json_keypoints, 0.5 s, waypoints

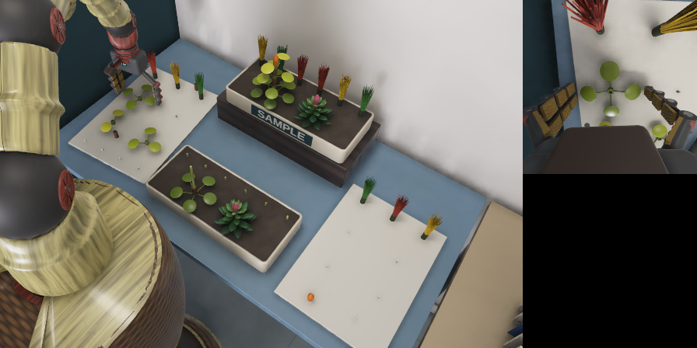R 566 441 20, 0 -1 -100, 18 -98 1, 131. Base. Camera -54 -436 1053, 48 32 -82, 58 -81 3
{"arm": {"points": [566.6, 441.4, 140.1, 553.0, 515.0, 19.7, 579.7, 366.3, 20.5]}, "base": [0.0, 0.0, 0.000]}

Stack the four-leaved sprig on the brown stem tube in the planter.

{"arm": {"points": [566.7, 441.9, 139.8, 555.8, 505.4, 19.3, 577.2, 376.2, 20.4]}, "base": [0.3, 0.3, 0.000]}
